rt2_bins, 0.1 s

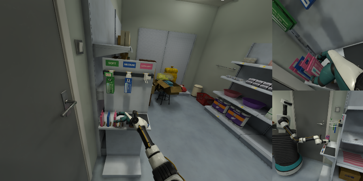R 729 -310 69, 49 82 -29, 86 -51 0, 50, tips 15 14 124, 24 79 126, 7 79 125, -10 40 59, -21 40 54. Base. Head -35 16. Camera 159 -57 602, 73 -54 -41, -56 -82 10

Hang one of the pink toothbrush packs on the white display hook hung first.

0 125 124 138 128 128 119 162 128 128 128 128 128 128 128 128 128 128 128 128 128 128 127 128 128 128 128 128
